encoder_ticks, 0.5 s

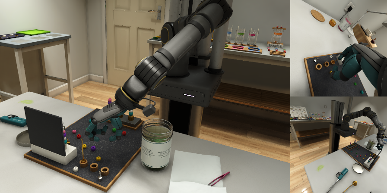R joints -51 61 -57 91 17 33 62, 576 -2 842, 3 -4 -100, 56 -82 5, 13, tips 15 21 91, 15 57 92, 5 37 62. Torso joints 528. Base. Camera 1010 302 1201, -84 -37 -40, -42 90 4
1466,2744,1397,3086,2245,2419,2750,13,15,21,91,15,57,92,5,37,62,528,0,0,2048

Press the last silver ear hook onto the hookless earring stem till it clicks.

1625,2990,1374,2639,2293,2789,3067,13,15,21,91,15,57,92,5,37,62,528,0,0,2048
